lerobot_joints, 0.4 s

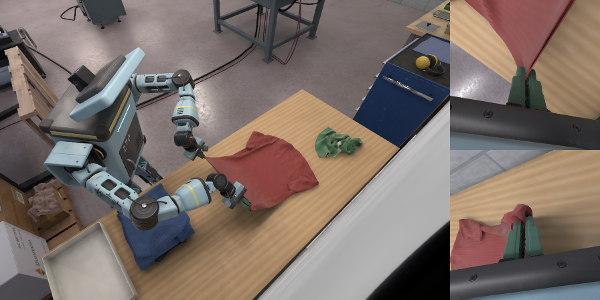R joints 92 34 -99 77 -138 59 -71, 679 -278 203, 69 -21 -70, -59 -72 -36, 4. L joints 107 4 -109 96 81 -84 61, 428 1 202, 27 21 -94, -48 -81 -33, 3. Torso joints 514. Base. Camera 624 -712 1207, -6 60 -80, 100 6 -3
{"right_j1.pos": 92.4, "right_j2.pos": 34.3, "right_j3.pos": -99.5, "right_j4.pos": 76.5, "right_j5.pos": -138.2, "right_j6.pos": 59.2, "right_j7.pos": -71.1, "right_grip.pos": 4, "left_j1.pos": 106.6, "left_j2.pos": 4.2, "left_j3.pos": -109.1, "left_j4.pos": 96.2, "left_j5.pos": 80.8, "left_j6.pos": -83.8, "left_j7.pos": 61.2, "left_grip.pos": 2, "t1.pos": 514.3, "forward.pos": 0.0, "left.pos": 0.0, "turn_left.pos": 0.0}

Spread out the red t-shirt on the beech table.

{"right_j1.pos": 89.8, "right_j2.pos": 36.4, "right_j3.pos": -100.2, "right_j4.pos": 77.9, "right_j5.pos": -139.1, "right_j6.pos": 57.9, "right_j7.pos": -70.0, "right_grip.pos": 0, "left_j1.pos": 103.2, "left_j2.pos": 0.0, "left_j3.pos": -110.8, "left_j4.pos": 94.1, "left_j5.pos": 79.3, "left_j6.pos": -84.2, "left_j7.pos": 64.2, "left_grip.pos": 0, "t1.pos": 514.4, "forward.pos": -0.1, "left.pos": -0.1, "turn_left.pos": 0.0}
